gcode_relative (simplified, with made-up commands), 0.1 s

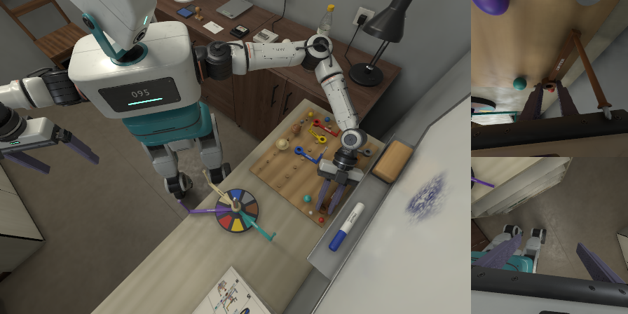R 283 -233 275, 0 0 -100, 0 -100 0, 128. L 504 507 34, 57 -35 -74, 53 85 1, 30. Base. Camera 636 200 785, -47 5 -88, 19 98 -5

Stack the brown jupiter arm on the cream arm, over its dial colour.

T2 G91 G1 X-3.7 Y-15.6 Z13.3 A0.0 B0.0 C-2.1 S0.0
